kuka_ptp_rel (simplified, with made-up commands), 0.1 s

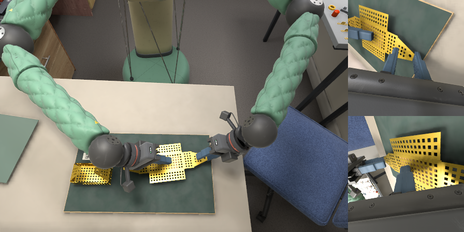R joints 71 31 -76 73 -65 58 -152, 948 -34 43, 2 76 -64, -1 -64 -76, 0. L joints 77 32 -82 73 108 -66 32, 950 88 40, -1 -58 -82, 2 82 -58, 32. Torso joints 565. Camera 1158 -60 723, -47 9 -88, 14 99 3

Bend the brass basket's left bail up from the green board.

L: PTP_REL {A1 0.05, A2 -0.02, A3 0.35, A4 -0.09, A5 0.39, A6 -0.29, A7 -0.05}
L: GRIP(31.7)
